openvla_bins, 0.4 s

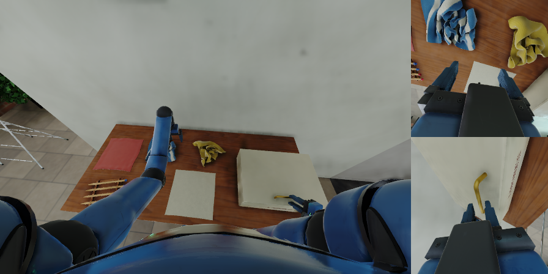R 445 324 701, -28 -11 95, -7 99 10, 26. L -203 17 861, 0 60 80, 100 -3 3, 94. Base. Camera 947, 0 -60 -80

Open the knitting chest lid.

122 127 146 126 129 127 71 128 128 128 128 128 128 255 128 128 128
